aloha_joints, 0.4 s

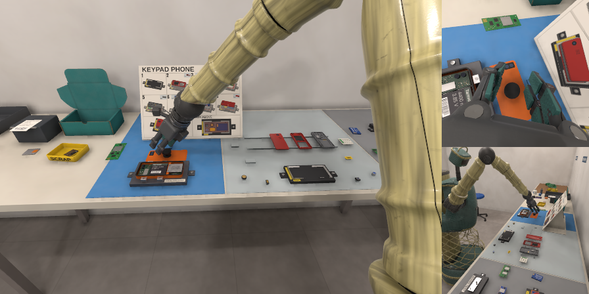R joints 144 11 23 107 -5 -9 150, 811 -11 54, 45 41 -79, 67 -74 0, 49. Torso joints 424. Base. Camera 136 -25 469, 79 -24 -56, -29 -96 0
[2.521, 0.191, 0.400, 1.875, -0.095, -0.161, 2.619, 0.44, 0.424, 0.000, 0.000, 0.000]

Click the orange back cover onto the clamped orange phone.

[2.492, 0.189, 0.396, 1.881, -0.082, -0.127, 2.596, 0.44, 0.425, 0.000, 0.000, 0.000]
